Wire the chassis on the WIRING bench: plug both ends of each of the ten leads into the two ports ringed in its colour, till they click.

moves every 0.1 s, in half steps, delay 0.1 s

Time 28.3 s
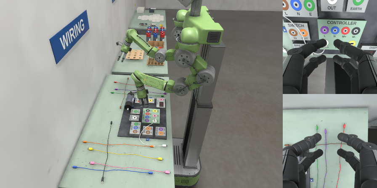C536 R456697655459591503509500600030t518477647i518523647m482523647r482477647e544675624 L506733538520598498509501600012t518514647i518486647m482485647r482515647e565676512

L399422487502500523500t500508500i500492500r500508500e442484516
L397428473502500525500e443488512
L397434461501500527500
L400440449501500527500
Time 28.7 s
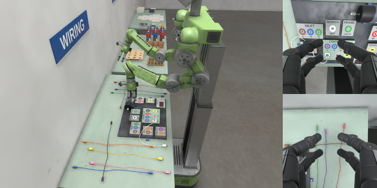C536 R457697655459591503508500600030t518477647i518523647m482523647r482477647e544675624 L483716536504600499509500600028t518522647i518478647m482478647r482522647e553672515

L401446439501500527500
L406454426503500529500
L412460415503500529500
L422466402501500529500
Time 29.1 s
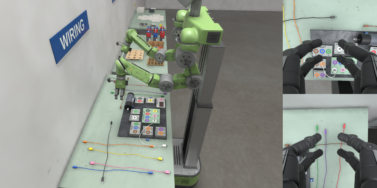C536 R456697655459591503508500600030t518477647i518523647m482523647r482477647e544675624 L461705524485599501508500600029t518523647i518477647m482477647r482523647e541672514

L434472392501502527500
L448480383501500527500
L463486381502500525500
L480492409501500518500
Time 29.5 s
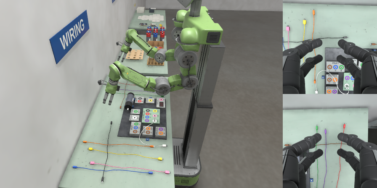C536 R456697655459591503508500600030t518477647i518523647m482523647r482477647e544675624 L447699505470595503509500600029t518523647i518477647m482477647r482523647e535673508

L494496442
L501500474499500506500
hold
hold
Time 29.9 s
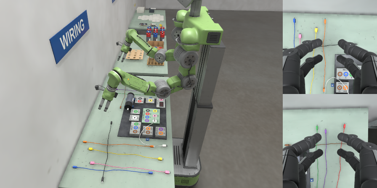C536 R457697655459591504508500600030t518477647i518523647m482523647r482477647e544675624 L442697488459591504509500600030t518523647i518477647m482477647r482523647e534675503

hold
hold
hold
B501503500
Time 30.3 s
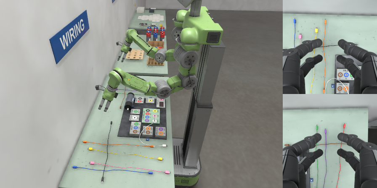C536 R457697655459591503508500600030t518477647i518523647m482523647r482477647e544675624 L442697488459591504509500600030t518523647i518477647m482477647r482523647e535675503

B502509500
B504519500
B506529500
B508538500
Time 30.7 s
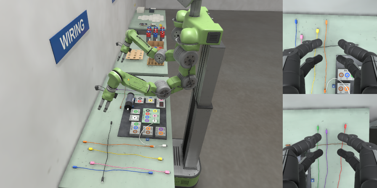C536 R456698653459591503508501600030t518477647i518523647m482523647r482477647e543675620 L441697486459591503509501600030t518523647i518477647m482477647r482523647e533675499

B510546500
B511552500
B512557500
B513560500
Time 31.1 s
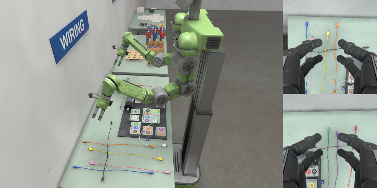C536 R450697633459591503508500600030t518477647i518523647m482523647r482477647e537675602 L435697466459591504509500600030t518523647i518477647m482477647r482523647e527675481

B513561500
B513561500
B512559501
B512556501
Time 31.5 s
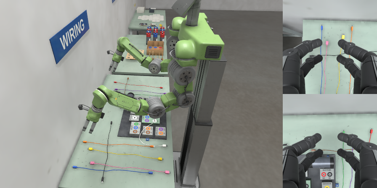C536 R442697607459591503509500600030t518477647i518523647m482523647r482477647e530675576 L427697440459591504509500600030t518523647i518477647m482477647r482523647e520675455

B511551500
B509544500
B507536500
L504496509498500500500 B506527500
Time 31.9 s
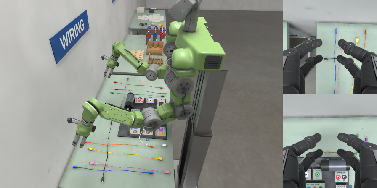C536 R435697584460591504508500600030t518477647i518523647m482523647r482477647e523675555 L421698417459591504509500600030t518523647i518477647m482477647r482523647e513675433

B504517500
B502507500
hold
hold
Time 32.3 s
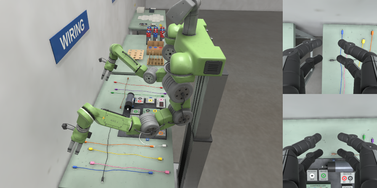C536 R432697577459591504508500600030t518477647i518523647m482523647r482477647e521675547 L418698410459591504509500600030t518523647i518477647m482477647r482523647e511675426

hold
hold
hold
R498496465500484500500
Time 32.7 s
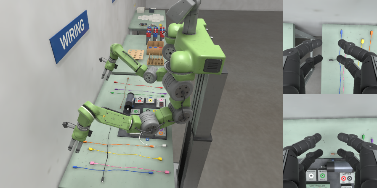C536 R433697578459591503508500600030t518477647i518523647m482523647r482477647e521675547 L419697411459591503509501600030t518523647i518477647m482477647r482523647e511675426

R497498436500468500500
R505502416502454500500
R513508405500446500500
R524512401498442500500
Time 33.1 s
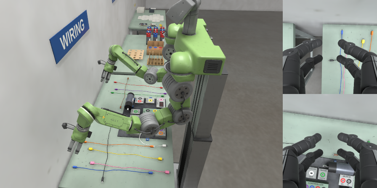C536 R432697566460591496488499599030t518477647i518523647m482523647r482477647e522676544 L418698410459591503509500600030t518523647i518477647m482477647r482523647e511675426

R532518402498440500500
R540524404500440500500e526516480
R546526407498440500500e528516481
R551528410498440500500e530514483
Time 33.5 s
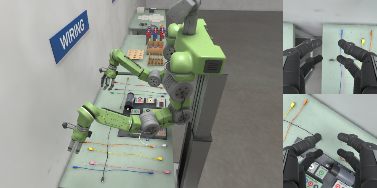C536 R438701545465591480448499585030t518477647i518523647m482523647r482477647e527678539 L418697411459591503509501600030t518523647i518477647m482477647r482523647e511675426

R557530413498440498500e530514483
R563536414498440498500
R566538417498440500500
R570540419498440500500
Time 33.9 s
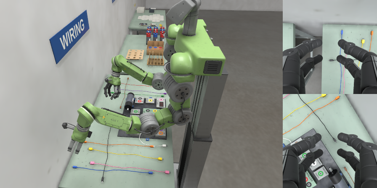C536 R450708525477592467416499555030t518477647i518523647m482523647r482477647e534681535 L418697410459591503509500600030t518523647i518477647m482477647r482523647e510676426

R573542422498440498500
R575544424498440498500
R579546427498440498500
R582548432496442499500
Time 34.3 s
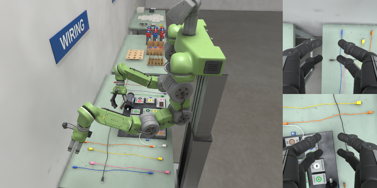C536 R463716510492592461402499519030t518477647i518523647m482523647r482477647e542684533 L418697410459591503509501600030t518523647i518477647m482477647r482523647e510676426

R583548436494442499500
R584548442487444495500
R581548448479446492500
R578550453476446487500
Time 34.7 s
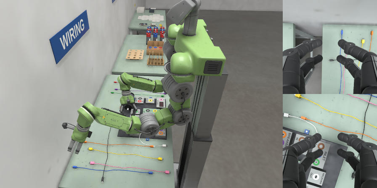C536 R483727494512590458404500472030t518477647i518523647m482523647r482477647e550687532 L418697410459591503509500600030t518523647i518477647m482477647r482523647e510676426

R577550459474448485500
R576550463473452481500
R574550465473452479500
R573552469474452477500
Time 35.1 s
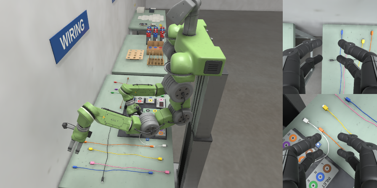C536 R500738484539579452422501438030t518477647i518523647m482523647r482477647e551689532 L418697410459591503509501600030t518523647i518477647m482477647r482523647e510676426

R574554473476454473500
R575556477479454470500
R577558480483454470500
R580562484485454469500e443506465
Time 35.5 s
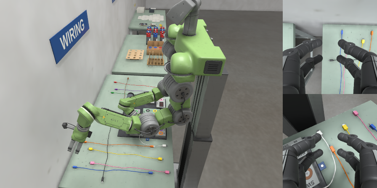C536 R516749478569559459448501414030t518477647i518523647m482523647r482477647e543692530 L418697410459591503509501600030t518523647i518477647m482477647r482523647e510676426

R579564488487456469500
R562548495492468478500
R539530499496482489500
R518514501499492496500
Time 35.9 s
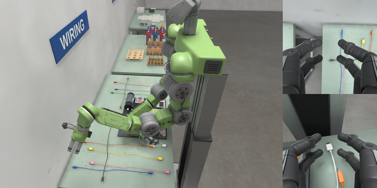C536 R532761476590539479477500403030t518477647i518523647m482523647r482477647e532694521 L418698410459591503509501600030t518523647i518477647m482477647r482523647e510675426

hold
hold
hold
R502500502
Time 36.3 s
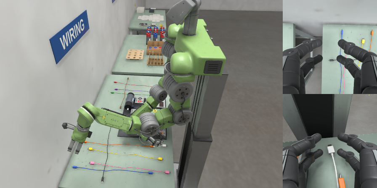C536 R535762476591537482481500402030t518477647i518523647m482523647r482477647e531695520 L418697410459591503509500600030t518523647i518477647m482477647r482523647e510675426

hold
R502500502
R503502505
hold
hold
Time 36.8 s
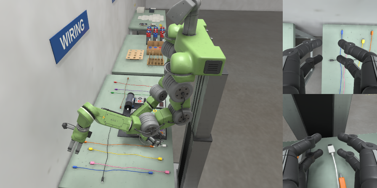C536 R535763476591537482481500402030t518477647i518523647m482523647r482477647e532695520 L418697410459591503509500600030t518523647i518477647m482477647r482523647e510675426

hold
R505504495500488500500t500505500i500495500m500495500r500505500e479488480
R510510488500476500500t500512496i500484495m500484495r500516495
R513516484500472502500t500502500i500498500m500498500r500502500
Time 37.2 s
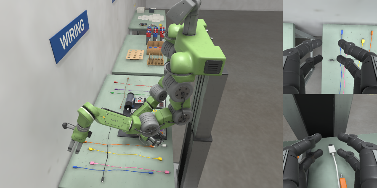C536 R535763476592537485484500401028t518478647i518522647m482522647r482478647e530694519 L418697410459591503509500600030t518523647i518477647m482477647r482523647e510675426

R512524488500476502500t500506498i500491497m500491497r500509497
R507526493500486502500t500497502i500504502m500504502r500496502
R502526498
R502522502t500497501i500505502m500505502r500495502
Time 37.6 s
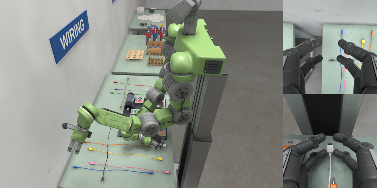C536 R537768474593537501501500400012t518485645i518513645m482513645r482487645e525695511 L418698410459591503509500600030t518523647i518477647m482477647r482523647e510675426

R502516502
R502508502
hold
hold
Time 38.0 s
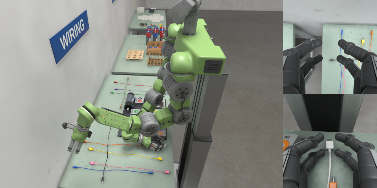C536 R537771474593537501501500400020t518482646i518518647m482517646r482482647e523696509 L418697410459591503509501600030t518523647i518477647m482477647r482523647e511675426

hold
R502500502t500502500i500497500m500498500r500503500
Rt500505500i500495500m500495500r500505500
Ri500495500
Rt500505500i500495500m500495500r500506500
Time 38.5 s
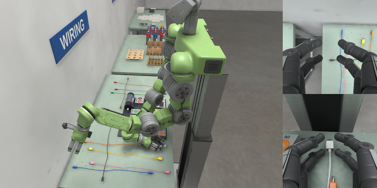C536 R537771474593538501501500400016t518484646i518516647m482516647r482482647e523696509 L418698410459591503509500600030t518523647i518477647m482477647r482523647e510675426

Rt500505500i500495500m500495500r500507499
Rt500505500i500495500m500495500r500507499
Rt500505500i500494500m500495500r500508499
Rt500505500i500494500m500495500r500508499
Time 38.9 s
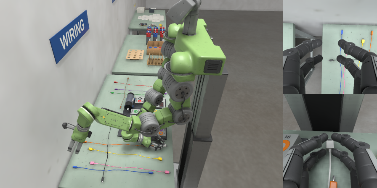C536 R537771474593538501501500400003t518491646i518510647m482510647r482485648e523696509 L418697410459591503509500600030t518523647i518477647m482477647r482523647e511675426

Rt500504500m500495500r500508499
Rr500508499
Rt500503498i500494497m500495497r500508496
Rt500504498i500493497m500494497r500509496
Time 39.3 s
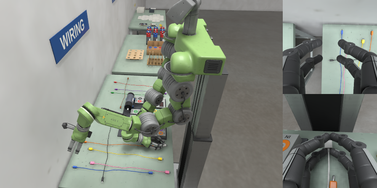C536 R537771474593538501501500400000t518494647i518507648m482507648r482487649e523696509 L418697410459591503509500600030t518523647i518477647m482477647r482523647e511675426

Ri500493497
Rm500494497
R506500501499500508500
R506500501499500514500
R508500503499500518500t500503498i500494497
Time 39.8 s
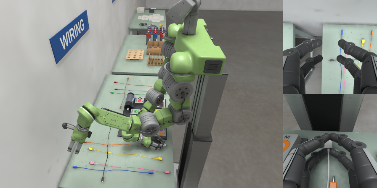C536 R537771474592540501501500400000t518494647i518506647m482507647r482486648e525696510 L418697410459591503509500600030t518523647i518477647m482477647r482523647e511675426

R508500503499500518500
R506500503498500512500
hold
Rt500503499i500495498
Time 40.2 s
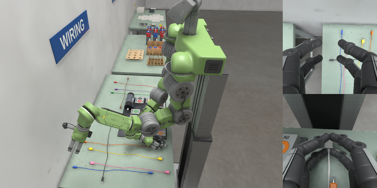C536 R538771474587550501501500400000t518493646i518506647m482508647r482487648e532697515 L419697410459591503509500600030t518523647i518477647m482477647r482523647e510675426

hold
R502500500
R502494500t500503498
R502484500i500496498
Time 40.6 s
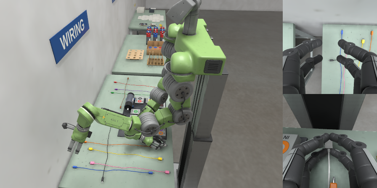C536 R538771474587550501501500400000t518493647i518506647m482508647r482487648e532697516 L418697410459591503509500600030t518523647i518477647m482477647r482523647e510675426

R502468502
R502460502
R501468504499506504500t500502499
R499478506499514506500
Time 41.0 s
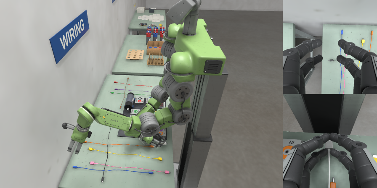C536 R537765474586551500500500400000t518493646i518506647m482508647r482487648e534695517 L418697410459591503509500600030t518523647i518477647m482477647r482523647e510675426

R496478511500526510500i500496498
R491470517503538517500
R486466520504546521500
R484466519506550521500
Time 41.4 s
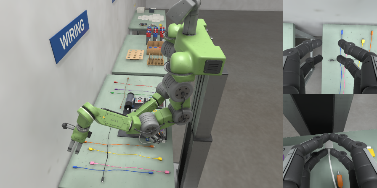C536 R536760476580558485482500402000t518493646i518506646m482508647r482487648e543694526 L418698410459591503509500600030t518523647i518477647m482477647r482523647e510675426

R484470519510552522500
R482472519512554523500
R480474519512552521500e577488535
R478476518515552519500e570490529 Le498500500
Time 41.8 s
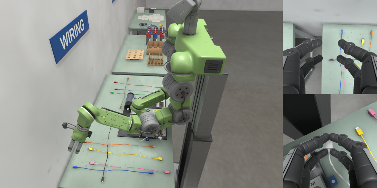C536 R531753480555573460442500418000t518493646i518506646m482508647r482487648e561691537 L418697410459591503509500600030t518523647i518477647m482477647r482523647e510675426

R476478518517552517500e564488526 Le500498500
R476480518519552516500
R474482518520552514500
R472482517522554512500
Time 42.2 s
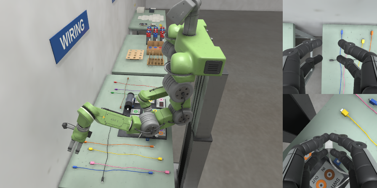C536 R524749483529584455416500446000t518493646i518506646m482508647r482487648e575688543 L418697410459591503509500600030t518523647i518477647m482477647r482523647e510675426

R472484519523554510500
R470484519523552508500
R470486519526552505500
R468488519526552503500
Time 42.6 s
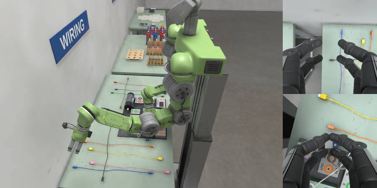C536 R517746487506593463401500483000t518493646i518506646m482508647r482487648e580684548 L418697410459591503509500600030t518523647i518477647m482477647r482523647e510675426

R466490520526552501500
R466490520525554498500
R465490522525554496500
R463490522526552493500
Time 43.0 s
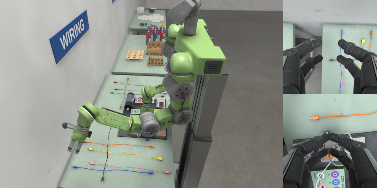C536 R509744492496598481403500522000t518493646i518506646m482508647r482487648e575682549 L418697411459591503509501600030t518523647i518477647m482477647r482523647e510675426

R463492522524552490500
R463494526523554488500
R462494528521554488500
R462494528521554486500i500497498
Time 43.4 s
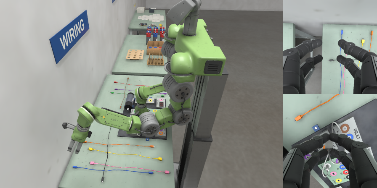C536 R501742498500600499419501558000t518493646i518506646m482508647r482487648e566681543 L418697410459591503509501600030t518523647i518477647m482477647r482523647e510675426

R464496528519552483500
R466498528516552481500t500502499
R466500530514552480500
R466500532512552478500
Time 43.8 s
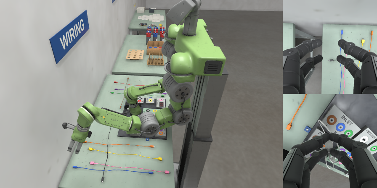C536 R493742504516598509447501585000t518493646i518506646m482508647r482487648e554678534 L418697410459591503509501600030t518523647i518477647m482477647r482523647e510675426

R468502533510552477500
R470504533508552477500
R471506533504554476500
R474506532502550476500
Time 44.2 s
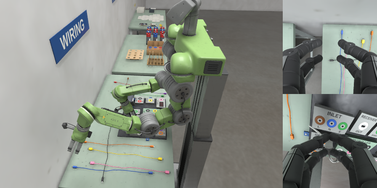C536 R486742511536593505484501599000t518493646i518506646m482508647r482487648e539674529 L418697410459591503509500600030t518523647i518477647m482477647r482523647e511675426

R483506523501536482500
R492504513502522490500
R501502506501510496500
R504500503
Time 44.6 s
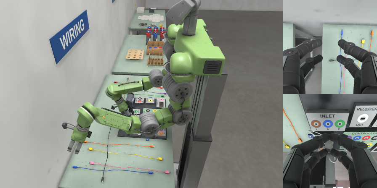C536 R483744515547588496508500600000t518493646i518506646m482508647r482487648e528670529 L418698410459591503509501600030t518523647i518477647m482477647r482523647e511675426

hold
hold
B500499500
B500491500
